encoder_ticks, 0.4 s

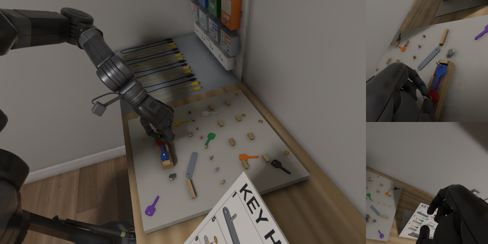R joints 134 7 -67 91 -82 113 -93, 298 46 563, 0 0 -100, 100 0 0, 11, tips 18 29 106, 17 65 108, 6 44 74, -10 40 66, -21 39 60. L joints 34 66 -61 129 38 -56 39, 355 215 53, -3 2 -100, -89 45 4, 2, tips 17 -34 106, 18 -57 108, 7 -45 62, -10 -42 56, -22 -42 51. Torso joints 377. Base. Camera 472 -204 533, -8 71 -70, 99 -1 -12
3576,2131,1280,3089,1121,3336,993,11,18,29,106,17,65,108,6,44,74,-10,40,66,-21,39,60,2437,2801,1356,3513,2481,1411,2494,2,17,-34,106,18,-57,108,7,-45,62,-10,-42,56,-22,-42,51,377,0,0,2048

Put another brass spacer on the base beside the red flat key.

3576,2131,1280,3089,1121,3336,993,11,18,28,106,17,65,108,6,44,75,-10,41,66,-20,39,60,2411,2808,1356,3511,2441,1449,2510,0,18,-41,104,20,-51,105,7,-44,63,-11,-42,57,-22,-42,50,377,0,0,2048
